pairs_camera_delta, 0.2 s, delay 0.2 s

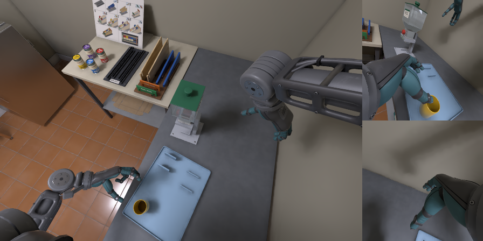R 255 4 481, -5 28 96, 87 48 -9, 96, tips 15 -12 123, 21 106 124, 4 106 125, -13 107 122. L -202 265 594, 67 69 27, -59 72 -37, 80, tips 15 1 124, 23 -94 125, 6 -94 126, -10 -40 66. Base. Head 22 63. Camera 804, 0 -45 -89

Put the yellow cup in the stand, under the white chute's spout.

R: position x=+0 y=+0 z=+0 | L: position x=-24 y=+60 z=+40 rotation rx=-0.7 ry=-1.7 rz=-3.9 grip=-1 thumb thumb_x=-1 thumb_y=+0 thumb_z=+0 index index_x=+0 index_y=+0 index_z=+0 middle middle_x=+0 middle_y=+0 middle_z=+0 ring ring_x=+0 ring_y=+0 ring_z=-1 | base forward=+0 left=+0 turn_left=+0.0 | head pan=-0.1 tilt=+0.0
